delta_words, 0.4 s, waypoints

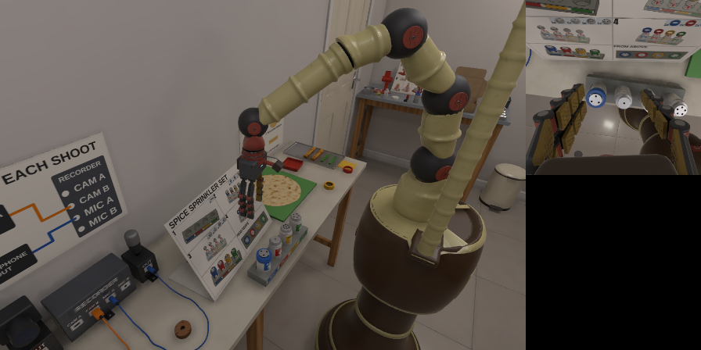R -25 581 718, -1 100 -1, 40 1 92, 79. Base. Camera 1695, 1 55 84, 100 -1 0

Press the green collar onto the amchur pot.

R left 77 up 44 away 143 tipaway 1 ccw 23 B500500500
